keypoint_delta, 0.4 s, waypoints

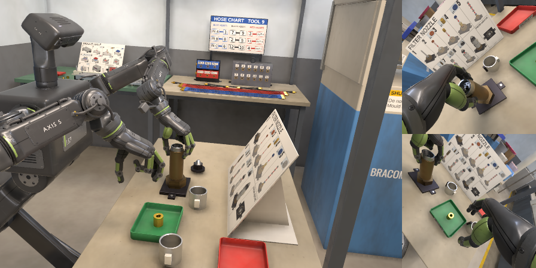R -137 395 729, 0 100 0, 96 0 29, 69, tips 15 5 124, 24 88 125, 7 89 125, -10 40 66, -21 39 60. L -57 441 991, -1 100 -1, -98 0 19, 40, tips 16 -19 124, 24 -74 125, 6 -75 125, -10 -43 56, -22 -42 51. Base. Camera 572, 2 35 94, 100 -6 0

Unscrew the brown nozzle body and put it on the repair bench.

R500500500504500501495500498t500500500i500500500m500500500r500500500l500500499 L500501499529500460477499548t501486498i498508499m500510497r500500500l500500500 B500500500
